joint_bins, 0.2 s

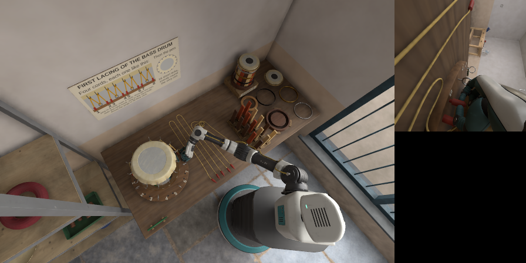R joints 45 30 55 86 -83 -148, 643 -326 45, 80 29 -53, -34 94 0, 1, tips 17 35 105, 19 58 108, 6 45 64, -10 43 56, -22 42 51. Torso joints 248. Base. Camera 533 39 1405, 0 -38 -92, -100 -9 3

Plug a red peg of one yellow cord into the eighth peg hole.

129 127 124 127 128 125 0 128 128 128 128 127 128 128 129 127 128 128 128 128 128 128 128 128 128 128
